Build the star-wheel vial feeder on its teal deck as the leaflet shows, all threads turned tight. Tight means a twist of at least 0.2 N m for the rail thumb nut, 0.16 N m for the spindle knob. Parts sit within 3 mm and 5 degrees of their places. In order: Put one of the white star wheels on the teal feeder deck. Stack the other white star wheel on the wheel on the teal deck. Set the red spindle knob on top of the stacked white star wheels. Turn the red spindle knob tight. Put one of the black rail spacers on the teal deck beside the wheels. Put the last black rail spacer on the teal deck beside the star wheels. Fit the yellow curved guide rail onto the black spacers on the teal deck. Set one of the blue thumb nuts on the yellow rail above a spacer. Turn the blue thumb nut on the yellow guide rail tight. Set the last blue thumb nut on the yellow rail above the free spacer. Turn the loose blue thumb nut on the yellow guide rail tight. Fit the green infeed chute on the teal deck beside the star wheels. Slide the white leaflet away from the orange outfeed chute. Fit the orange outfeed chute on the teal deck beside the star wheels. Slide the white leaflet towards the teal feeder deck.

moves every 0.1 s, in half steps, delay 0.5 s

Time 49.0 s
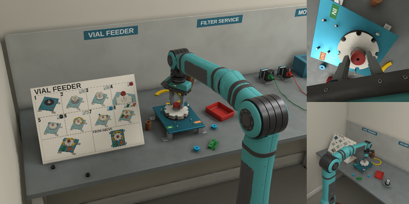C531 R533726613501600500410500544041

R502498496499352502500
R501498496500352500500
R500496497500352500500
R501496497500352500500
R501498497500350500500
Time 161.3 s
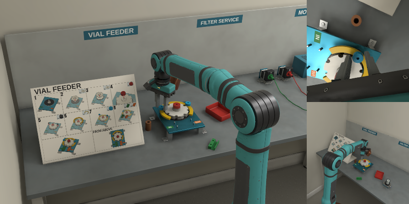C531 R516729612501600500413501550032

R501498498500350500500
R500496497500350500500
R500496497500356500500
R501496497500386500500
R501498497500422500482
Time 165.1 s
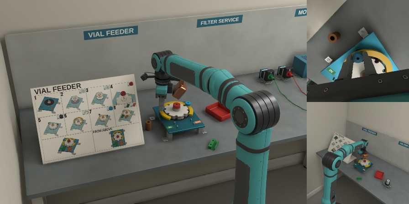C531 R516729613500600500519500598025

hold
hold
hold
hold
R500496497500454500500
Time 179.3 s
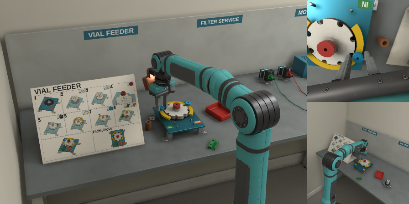C531 R516729612500600500431500428032

hold
hold
hold
R500498496500544500500
R500498496500588500500
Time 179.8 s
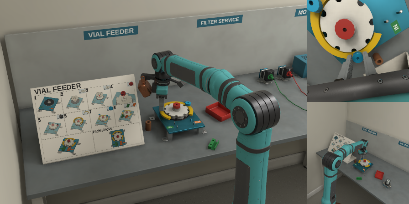C531 R516729613500600500497500400025

R500498496500624500500
R499498496500638500500
R501498496500642500500
R501498497500644500500
R500498497500644500500
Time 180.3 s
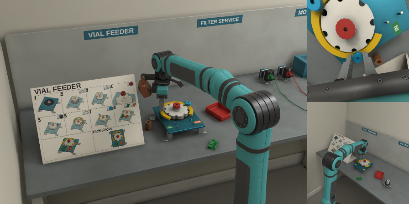C531 R516729613500600500491500400025

R501498496500644500500
R500498496500644500500
R501498496500644500500
R500498496500642500500
R501498496500642500500
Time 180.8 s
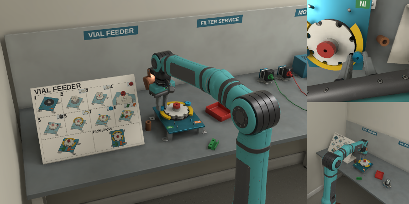C531 R516729612500600500416500446025

R501498496500642500500
R501498497500642500500
R502498496500642500500
R501498496500642500500
R502498496500642500500
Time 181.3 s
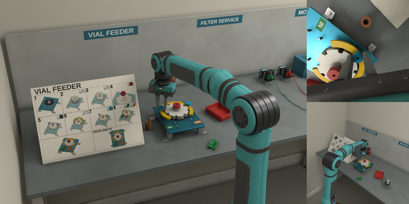C531 R516729612500600500408500540025

R501498496500642500500
R500498496500642500500
R502498496500638500500
R501498496500614500500
R502498495500582500510
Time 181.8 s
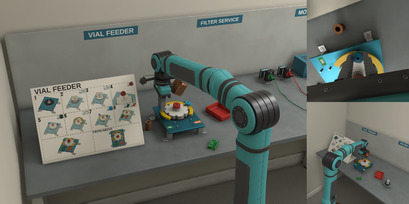C531 R516729613500600500481500598025

R502498496500546500508
R502498496500522500500
hold
hold
hold
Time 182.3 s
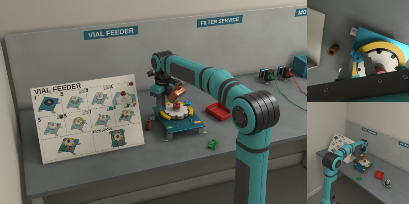C531 R516729613500600500565500576025

hold
R500496497500454500500
R500496497500408500500
R500496497500370500500
R500498497500354500500
R501498497500350500500
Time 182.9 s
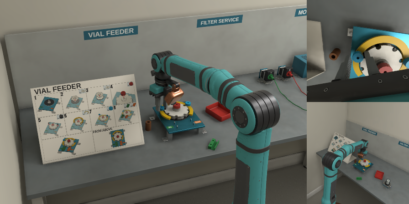C531 R516729612500600500576500565033

R501498498500350500500
R502498498500350500500
R500498498500350500500
R501498498502348501500
R499498497502348501500
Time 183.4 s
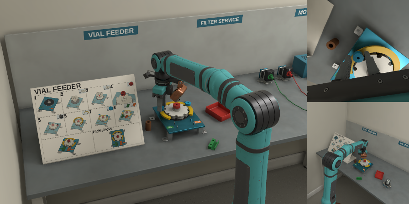C531 R516729612500600499529500596033

R500496497501348501500
R500496497500350500500
R501496497500350500500
R502498498500350500500
R502498498500348500500
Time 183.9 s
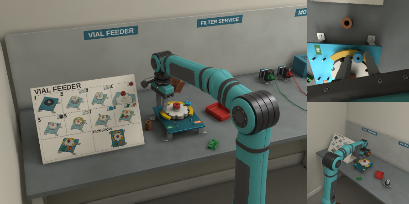C531 R516729612501600500433501574033

R500498498500348502500
R501496498499348502500
R500496497500350500500
R500496497500358500500
R501498497500386500500
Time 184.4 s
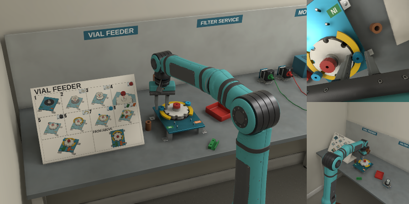C531 R516729612501600500402501481033

R501498497500422500482
R502498498500458502500
hold
hold
hold
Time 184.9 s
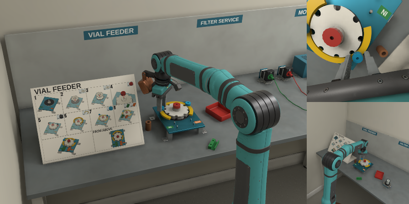C531 R516729612500600500465500406033

hold
R500496496500544500500
R500498496500586500500
R500498496500624500500
R499498496500638500500
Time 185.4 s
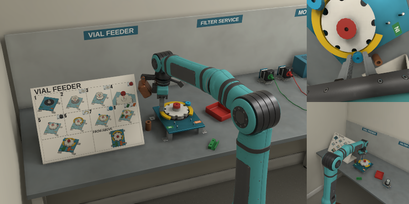C531 R516729613499600500500500400025

R501498496500644500500
R501498497500644500500
R500498497500644500500
R500496497500644500500
R500496496500644500500
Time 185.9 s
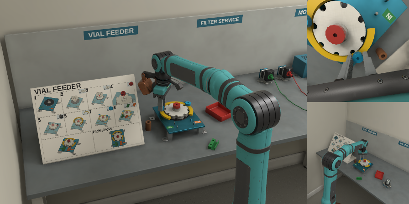C531 R516729612500600501459500409025

R501498496500642500500
R500498496500642500500
R501498496500642500500
R501498497500642500500
R501498497500642500500
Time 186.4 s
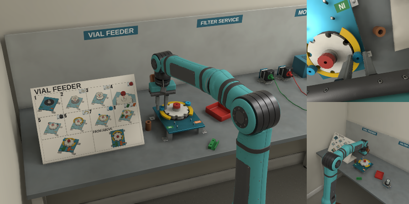C531 R516729612500600501401500483025

R502498496500642500500
R501498496500642500500
R502498496500642500500
R501498496500642500500
R502498496500642500500
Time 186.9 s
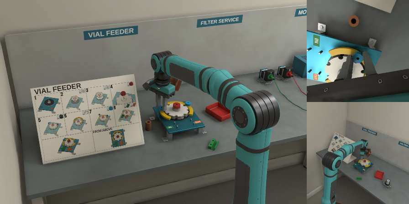C531 R516729612501600500430500572025

R502498496500638500500
R501496496500614500500
R502496495500582500510
R502496496500546500508
R502498496500522500500
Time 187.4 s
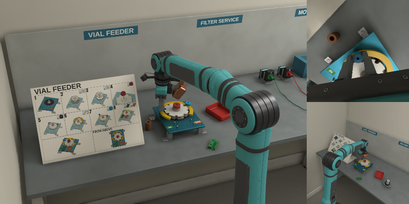C531 R516729613500600500519500598025

hold
hold
hold
hold
hold
